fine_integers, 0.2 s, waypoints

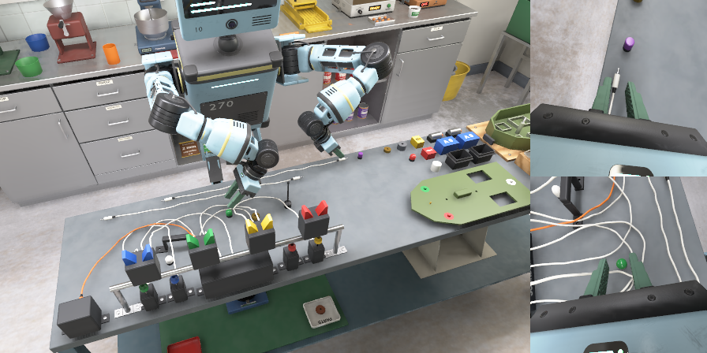R 498 -119 76, -1 -62 -78, -100 1 0, 34. L 366 336 48, 0 61 -79, 100 1 0, 24. Base. Camera 1312 -229 952, -70 20 -69, 30 95 -3
49821,-11873,7556,18271,-18378,6358,3360,36557,33643,4790,-18300,-18518,-6324,2359,0,0,0

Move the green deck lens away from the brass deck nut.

49800,-13671,6663,18283,-18371,6361,3360,36552,33637,4862,-18408,-18456,-6355,2359,57,-27,-1
